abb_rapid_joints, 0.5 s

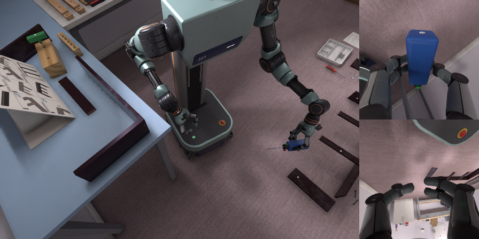R joints -58 5 133 30 -47 -128, 222 -164 559, 47 36 -81, -49 87 10, 17, tips 0 -18 129, 12 17 131, -12 17 131. L joints 12 17 74 41 -70 148, 547 280 507, 31 -36 -88, 85 -30 43, 35, tips 0 27 145, 12 -25 146, -12 -25 146. Torso joints 507. Base. Camera 636 -402 1513, -46 18 -87, 46 89 -6
T_ROB_R: MoveAbsJ [-57.7,4.6,132.6,29.5,-47.0,-128.0], vmax, fine, tool0;
T_ROB_R: g_MoveTo 17.1;
T_ROB_R: Set_thumb [0.0,-17.6,129.4];
T_ROB_R: Set_index [11.5,16.6,130.8];
T_ROB_R: Set_middle [-11.5,16.6,130.7];
T_ROB_L: MoveAbsJ [11.7,16.9,74.0,40.8,-70.2,147.6], vmax, fine, tool0;
T_ROB_L: g_MoveTo 35.0;
T_ROB_L: Set_thumb [0.0,26.8,145.1];
T_ROB_L: Set_index [11.5,-25.2,145.6];
T_ROB_L: Set_middle [-11.5,-25.4,145.9];
Set_torso [506.9];
Set_base [0.0,0.0,0.0];

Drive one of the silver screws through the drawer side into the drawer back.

T_ROB_R: MoveAbsJ [-58.2,4.7,133.6,29.2,-47.5,-127.5], vmax, fine, tool0;
T_ROB_R: g_MoveTo 17.5;
T_ROB_R: Set_thumb [0.0,-17.5,129.4];
T_ROB_R: Set_index [11.5,16.8,131.0];
T_ROB_R: Set_middle [-11.5,16.9,130.9];
T_ROB_L: MoveAbsJ [11.4,17.1,75.3,40.8,-70.9,148.3], vmax, fine, tool0;
T_ROB_L: g_MoveTo 20.1;
T_ROB_L: Set_thumb [0.0,-12.1,127.0];
T_ROB_L: Set_index [11.5,6.9,131.5];
T_ROB_L: Set_middle [-11.5,6.6,131.9];
Set_torso [454.5];
